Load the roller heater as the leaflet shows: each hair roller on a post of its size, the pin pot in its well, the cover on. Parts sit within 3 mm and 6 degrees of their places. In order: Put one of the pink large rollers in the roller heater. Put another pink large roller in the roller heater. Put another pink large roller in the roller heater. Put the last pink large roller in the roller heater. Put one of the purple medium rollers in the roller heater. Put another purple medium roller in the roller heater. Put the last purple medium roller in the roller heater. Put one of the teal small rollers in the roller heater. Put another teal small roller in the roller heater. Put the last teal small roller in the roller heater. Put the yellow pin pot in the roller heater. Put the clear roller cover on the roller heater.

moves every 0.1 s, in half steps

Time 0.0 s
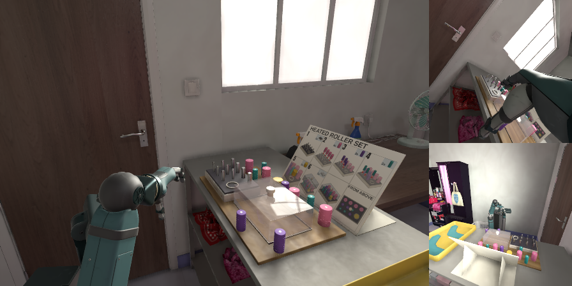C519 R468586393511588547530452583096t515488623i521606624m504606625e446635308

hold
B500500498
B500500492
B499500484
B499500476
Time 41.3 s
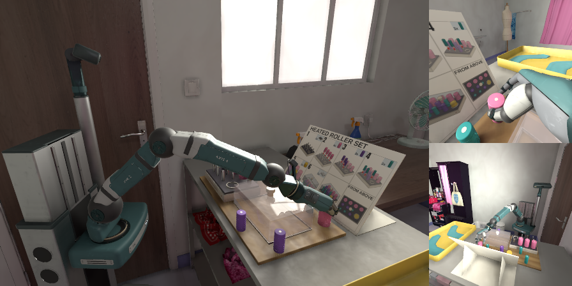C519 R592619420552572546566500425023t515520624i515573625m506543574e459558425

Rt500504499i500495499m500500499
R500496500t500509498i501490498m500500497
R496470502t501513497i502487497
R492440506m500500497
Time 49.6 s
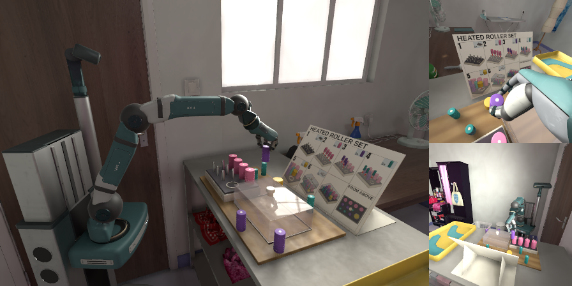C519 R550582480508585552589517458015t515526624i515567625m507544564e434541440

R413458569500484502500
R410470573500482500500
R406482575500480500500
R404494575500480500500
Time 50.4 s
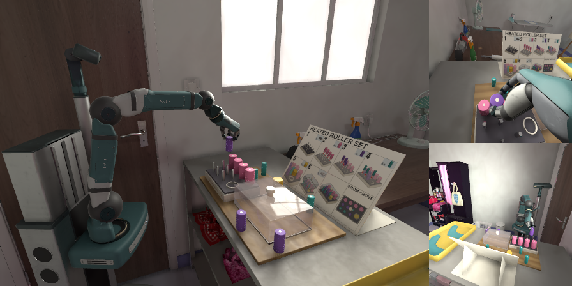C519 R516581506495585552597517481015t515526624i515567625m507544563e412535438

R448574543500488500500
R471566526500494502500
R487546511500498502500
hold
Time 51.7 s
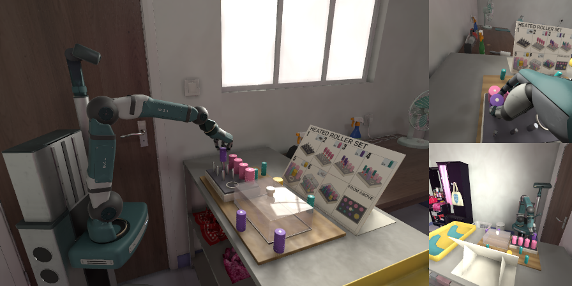C519 R508596513493586551599514491015t515526624i515567625m507544563e410535438

hold
hold
hold
R500516500
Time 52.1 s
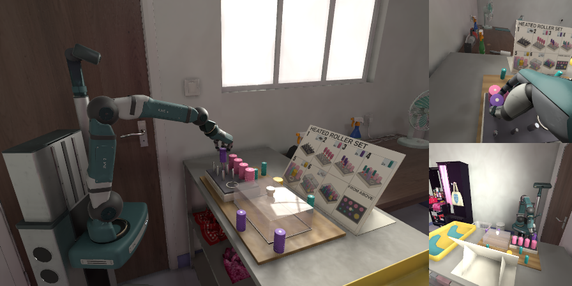C519 R508597513493586551599514491015t515526624i515567625m507544563e410535438

R500532500
R500546500
R500546500t500510498i501490498
R500536498t500503499i500497499
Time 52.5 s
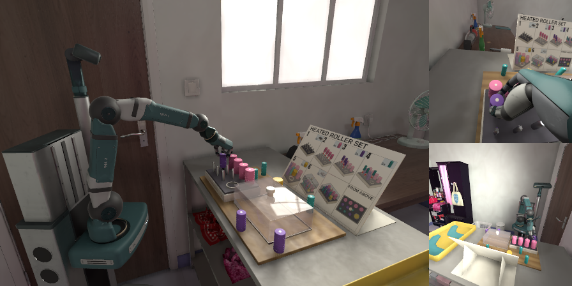C519 R508605513493586551599514491015t515526624i515568625m507544563e412535439

R500522498t500499500i500501500
Rt500497500i500503500
R502502500t500496500i500504500
hold
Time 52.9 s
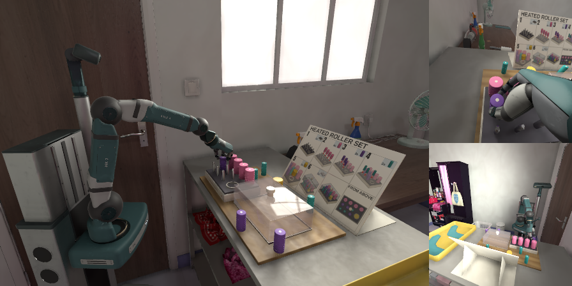C519 R508608513493586551599514491019t515523624i515571626m507544563e412535439

Rm500500502
R500496498m500499506
R499476486500502498500m500498507
R502454470502506498500t501497500i501503500m500499507
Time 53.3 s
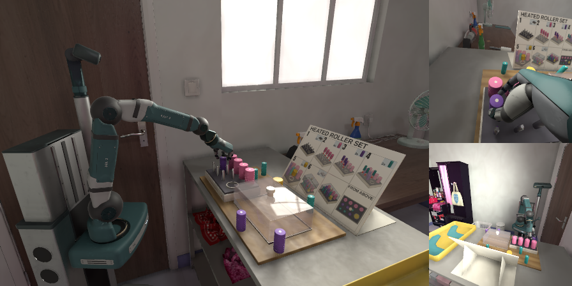C519 R508606512493586551599514490021t515521624i514573625m507543568e411535439

R505448440504512498500m500500505
R509458411504520496500
R511474393504524496500t500499500m500501502
R512488387504526494500
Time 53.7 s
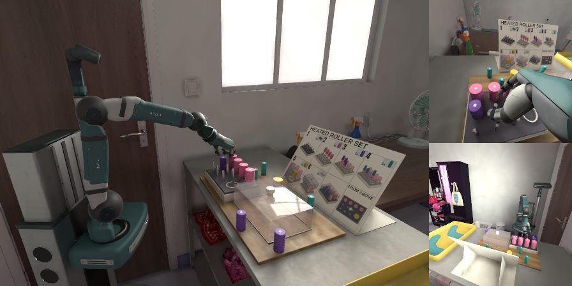C519 R510598496502584554597511478025t516519624i515575625m507543573e403534433

R514500385504526494500
R514506383502528494500
R514512381502528494500
R512516381502528494500
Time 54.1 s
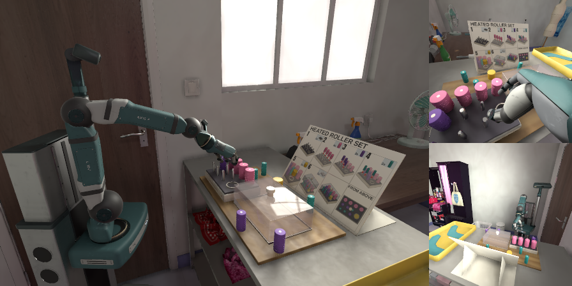C519 R513598474516582554592508461026t515519624i515575625m507544574e394534430

R512518381502530494500
R514520381502530494500
R514522381502530492500
R512526383502530492500
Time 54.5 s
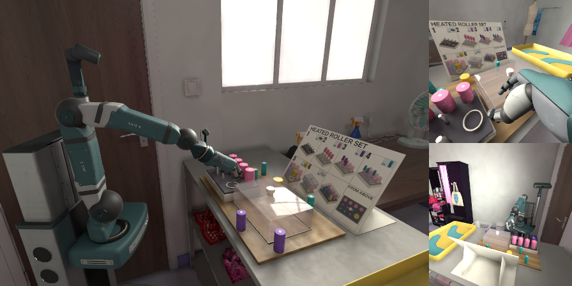C519 R515602451530580551582505443026t515519624i515575625m507544574e390534431

R510528383500530492500
R512530383500528494500
R512532387500528494500
R511534393500526494500
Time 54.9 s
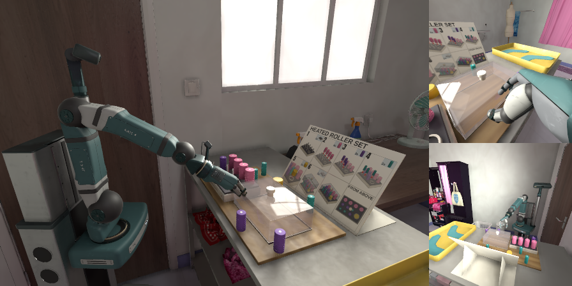C519 R517607432542578546571502430026t515519624i515575625m507544574e392534432

R508530413500520494500
R505526438500514496500
R500516464500508498500
hold
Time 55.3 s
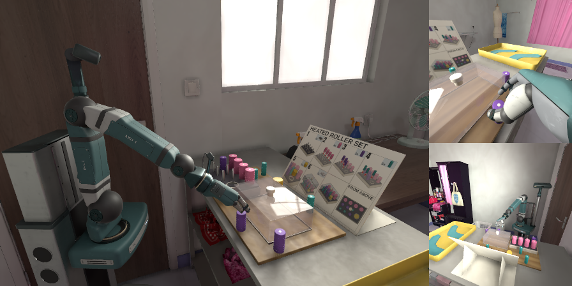C519 R519612417550577540562501421026t515519624i515575625m507544574e396534432

R500500494
hold
hold
hold
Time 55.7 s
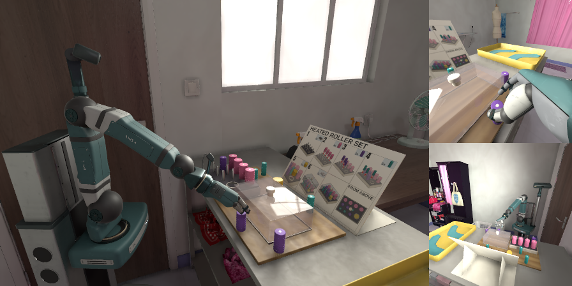C519 R519612416551577540561500421026t515519624i515575625m507544574e396534432

R500516498t500503500i500497500
R500530498t500507499i500493499m500500498
R500534500500500500500t500510500i500490500m500500501
R500524500t500503500i500497500m499500500
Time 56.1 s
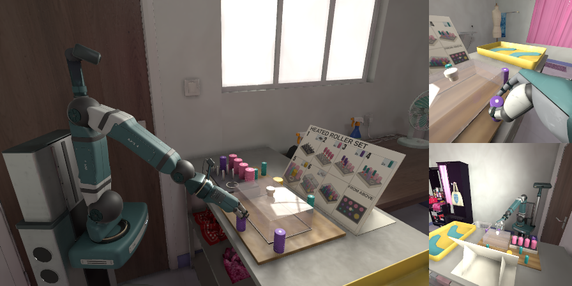C519 R519618416551577540561500421016t516525624i515569625m507544573e398534432

R500512500t500506499i500494499m500500499
Rt500510497i501490497m500500497
Rt500511497m500500497
Rt500512497i501489497m500500497
R500498500m500500497
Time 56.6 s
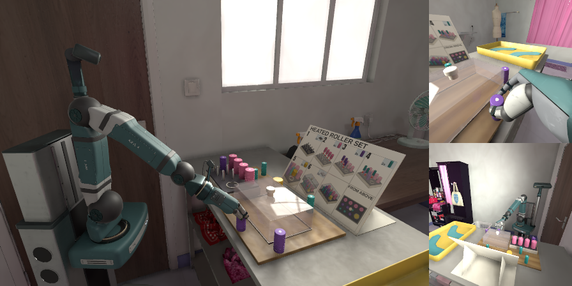C519 R519618416551577540561500421014t516526624i515568625m506544570e399534432

R498474502m500500497
R498444508500498500500m500500497
R499416522500494500500
R498408538500490500500m500500497
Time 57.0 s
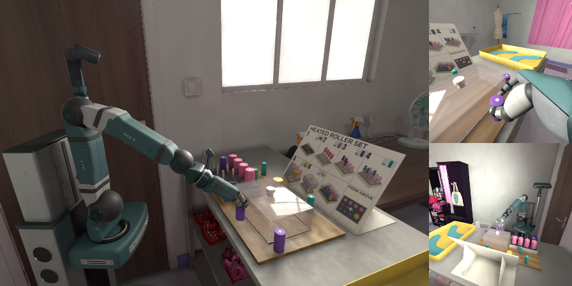C519 R519606419550577541563500423014t515526624i515568625m506544567e394534433

R497412558500486500500
R494422574500482500500
R495438590500478500500m500501498
R493454600500476500500
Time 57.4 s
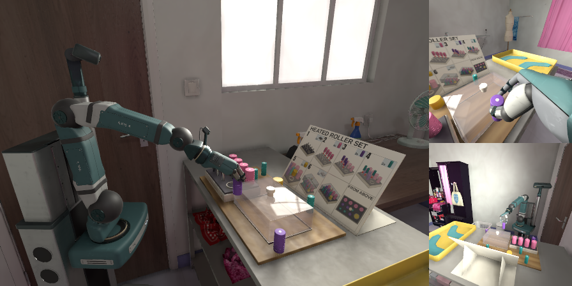C519 R518592434544577546573500431015t515526624i515568625m506544564e386535433

R494468608502474500500
R494478612502472500500
R494486616502472500500
R492494617500472500500
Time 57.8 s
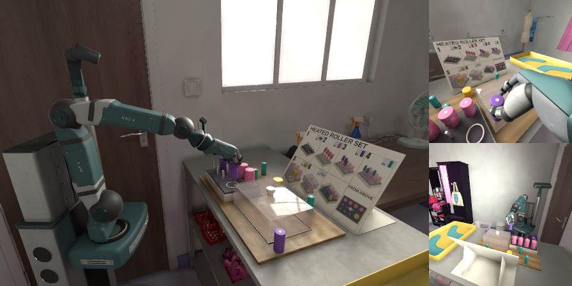C519 R516587456535577554584500446015t515526624i515568625m506545563e385535430

R492500617502472500500
R492506617502472500500
R492512619502474500500
R490516617502474500500
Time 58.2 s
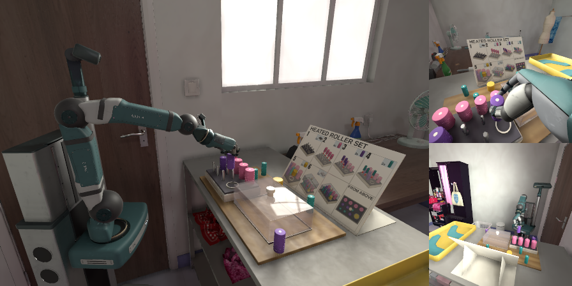C519 R515589478524577559593500462015t515526624i515568625m506545563e391534429

R490520613502476500500
R491524605502478500500
R492526585502482500500
R493522558500488500500
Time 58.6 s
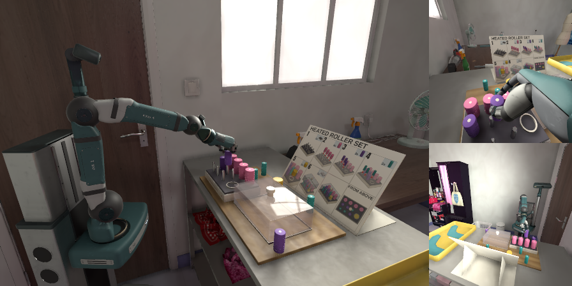C519 R513593495517577562597500474015t515526624i515568625m506545563e398534431

R496514532
R497506514502498500500
hold
hold
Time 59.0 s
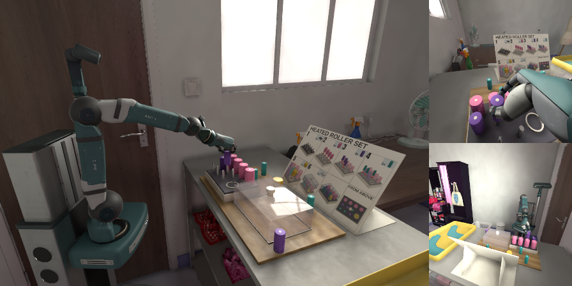C519 R513594499515577563597500477015t515526624i515568625m506545563e400534432

hold
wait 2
R502502502
R502504502
R500508502
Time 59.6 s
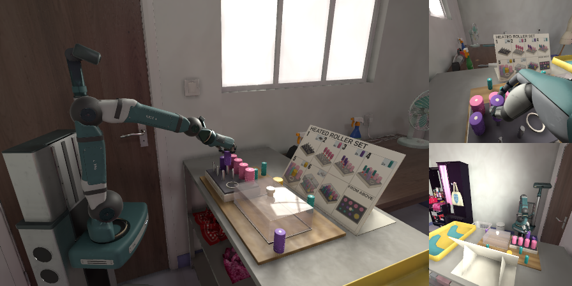C519 R513595500515576563597500477015t515526624i515568625m506545563e401534432

R498512500
R500510500
hold
R500500500
hold
R500500500
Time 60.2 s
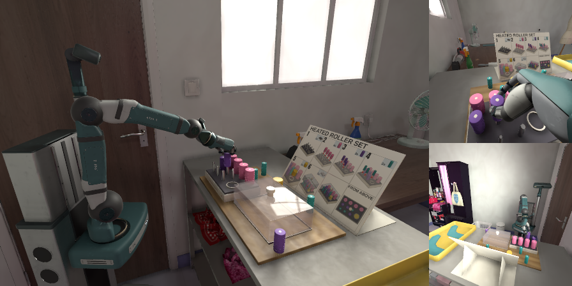C519 R513597500515576563597500477015t515526624i515568625m506545563e401534432

R500506500
R500520500
R500536500
R500546500
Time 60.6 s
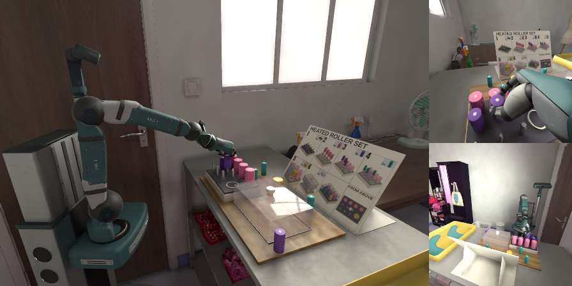C519 R513600500515576563597500477015t515526624i515568625m506545563e402534433

R500544500t500507499i501493499
R498532500t500501500i500499500
R500518500t500498500i500502500
R500508498t500498500i500502500
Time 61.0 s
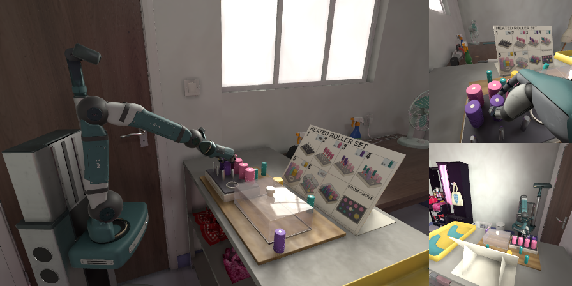C519 R513607500515576563597500477017t515525624i515569625m506545563e404534434

hold
Rt500499500
hold
R502490496498500500500
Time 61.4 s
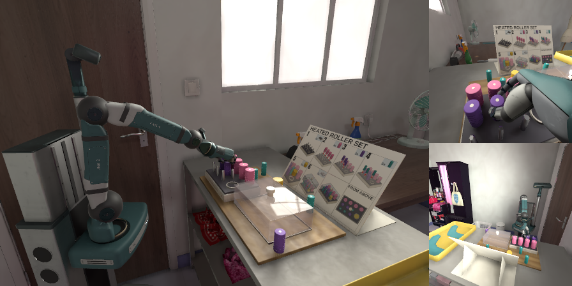C519 R513608500515576563597500477019t515524624i515570625m506545563e405534434

R505466486496500500500m500500501
R510446467492502498500t500497500i500503500m500499502
R519440439488504499500m500499503
R526448417482506499500t500496500i500504500m500499505
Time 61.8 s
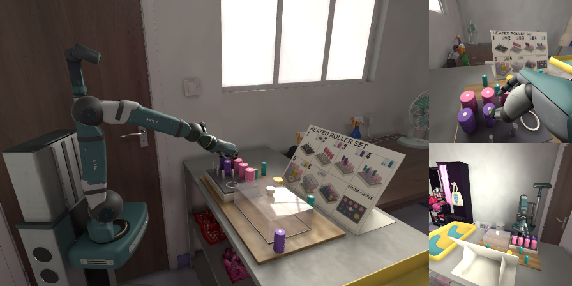C519 R515599493516580558597498476021t515522624i515572625m506544565e401534432

R531458404480506499500m500500506
R533470398478506499500m500500506
R535478394478506501500m500500505
R535484392478506503500
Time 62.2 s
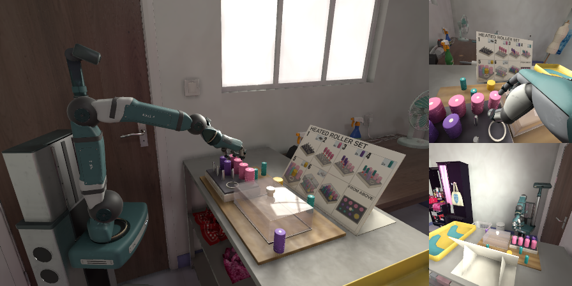C519 R521592473518587546596495472025t515519624i515574625m506544572e399534431

R536490390478506503500
R536496388478506503500m500500501
R536500388478506505500
R536502388478504505500
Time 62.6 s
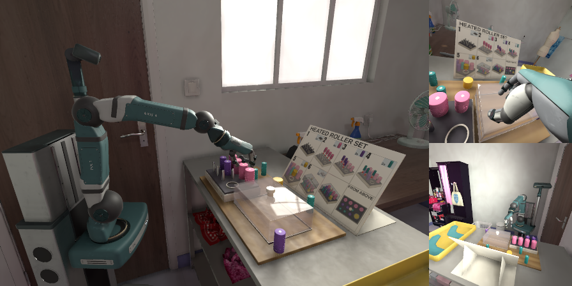C519 R527591454517593534595493470025t515519624i515575625m506543574e403534432

R536506388480504507500
R536510388480502507500
R536514388480502507500
R536518388480500509500
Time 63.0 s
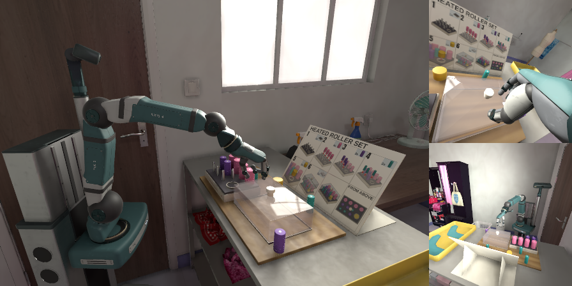C519 R534593430512597519595494469025t515519624i515575625m507543574e412534431

R534522390482500509500
R535528392484500509500
R533536394484498509500
R531544398484498509500
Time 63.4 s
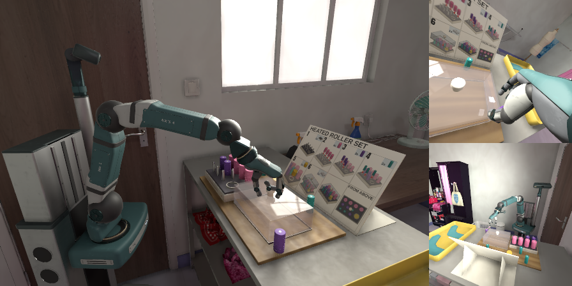C519 R540597411506599509595497469025t515519624i515575625m507543574e423537427

R529554408486498509500
R522558425490498507500
R514556453494498504500
R505542476
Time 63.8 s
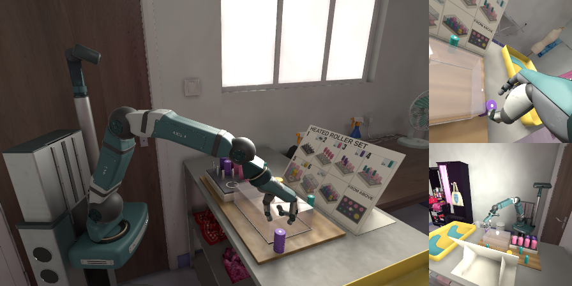C519 R546609393500600501596501471025t515519624i515575625m507543574e433541422

hold
R500506496
hold
hold
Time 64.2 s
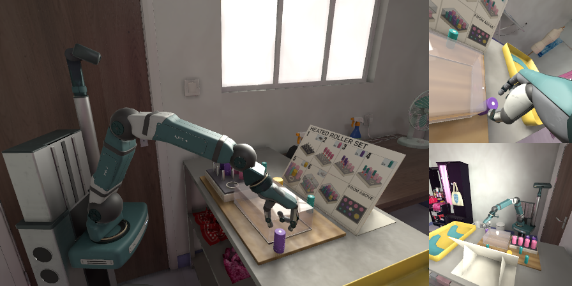C519 R546612392500600500596500471025t515519624i515575625m507543574e434541421

R498516498t501501500i501499500
R498530498t501505500i501495500m500500499
R500534500t500510500i500490500m500500501
R500524500t500503500i500498500m499500500
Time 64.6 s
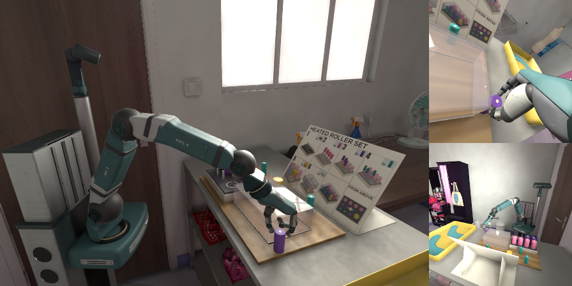C519 R546617392500600500596500471016t515525624i515569625m507543574e435542421

Rt500507499i500493499m500500498
Rt500501500i500497500m500501500
Rt501505499i501492499m500500499
Rt501510498i502488497m500500497
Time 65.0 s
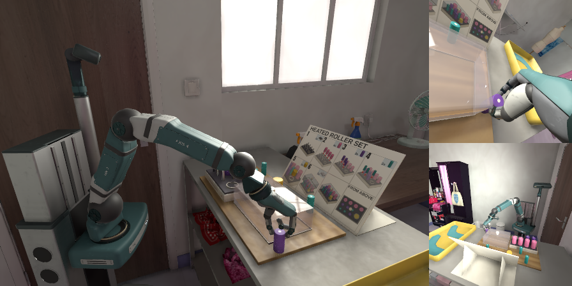C519 R545618392500600500596500471015t515525624i515568625m506544573e435542421

R500496500t501512497i502487496
R500472500t501513497m500500497
R500442502i501489497m500500497
R496414508500498500500m500500497
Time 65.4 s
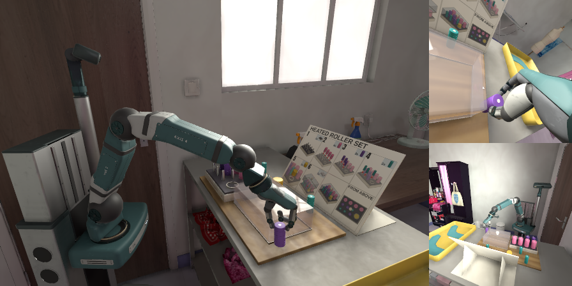C519 R545611392500600500596500471015t515525624i516566625m506544569e434541421

R495400514500496500500m500500497
R487398529500494500500
R480406545500492500500m500500497
R471424568500488500500
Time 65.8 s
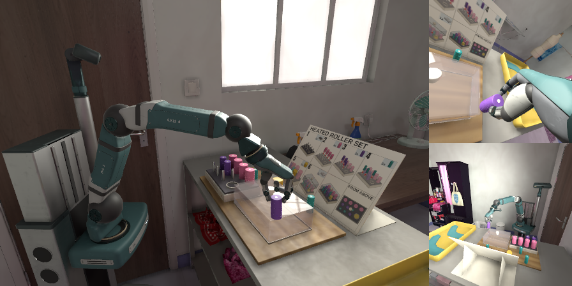C519 R542591399500600500597500476015t515525624i515566625m506544565e428539424

R464444584500486500500
R461466598500482500500m500501498
R459480602500482500500
R457492606500480502500
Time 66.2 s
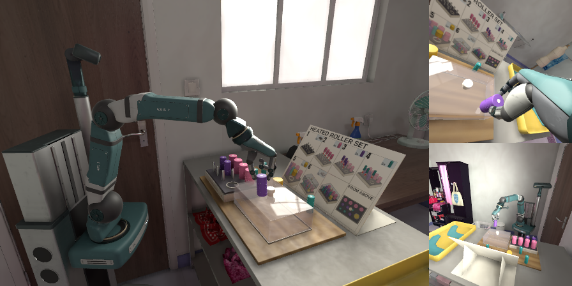C519 R534584418501600499599499488015t515525624i515566625m506545563e418536429

R457500606502480502500
R458504608502478502500
R458506608500478500500
R456508608500476500500
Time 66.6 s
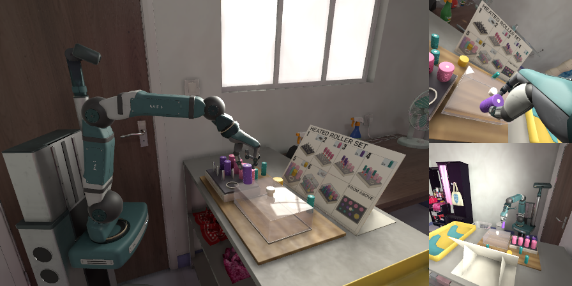C519 R526585439500600499600500504015t515525624i515566625m506545563e409534432

R456512610500476500500
R456514610502476502500
R458514610502474502500
R456516610500474502500
